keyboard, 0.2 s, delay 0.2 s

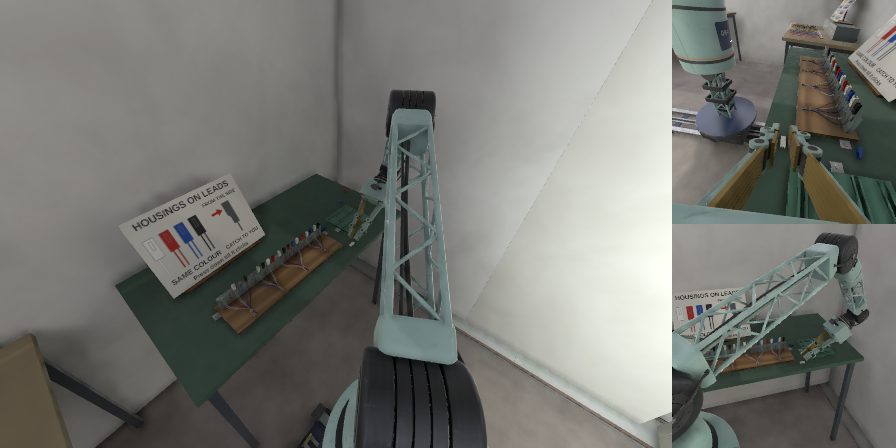R 82 766 845, -49 59 -64, -79 1 61, 19. Camera 820, 0 65 76, 100 0 0

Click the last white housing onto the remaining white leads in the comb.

-
